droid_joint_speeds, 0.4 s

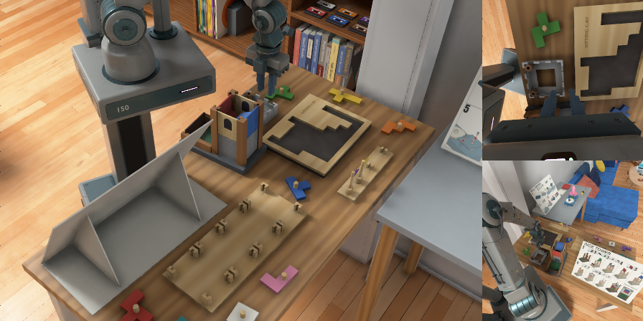R joints -77 25 -30 126 22 33 94, 309 307 129, 1 0 -100, 89 46 1, 24. Torso joints 543. Base. Camera 1383 -311 1079, -63 32 -71, 44 90 1

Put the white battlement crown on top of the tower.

[0.18, 0.28, 0.23, 0.00, 0.25, -0.27, -0.14, 0.78, 0.000, 0.000, 0.000, 0.000]
